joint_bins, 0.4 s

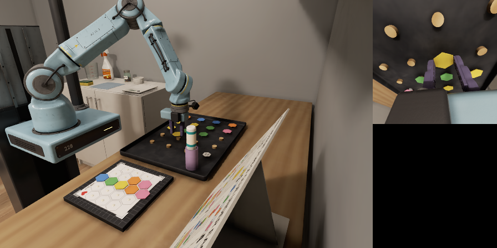R joints -56 52 -40 111 44 44 58, 485 226 824, 1 1 -100, -100 -1 -1, 34. Torso joints 517. Base. Camera 883 -437 1184, -45 80 -39, 88 48 -2

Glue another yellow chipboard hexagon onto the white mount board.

159 111 131 152 129 114 93 110 128 128 128 128
